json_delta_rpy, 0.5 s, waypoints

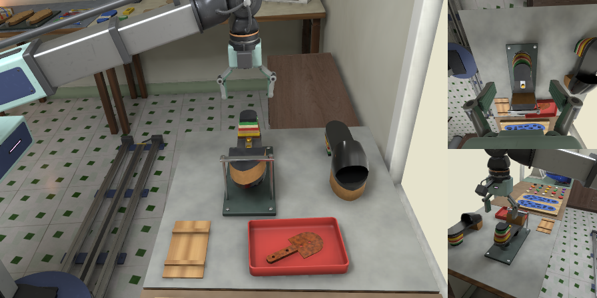R 761 177 954, 0 0 -100, 100 0 0, 96. Camera 801 -654 1386, -11 81 -57, 99 7 -8

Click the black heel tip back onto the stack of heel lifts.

{"arm": {"position": {"x": -0.3, "y": 0.0, "z": 37.1}, "rotation": {"roll": 0.0, "pitch": -0.1, "yaw": 0.1}}}
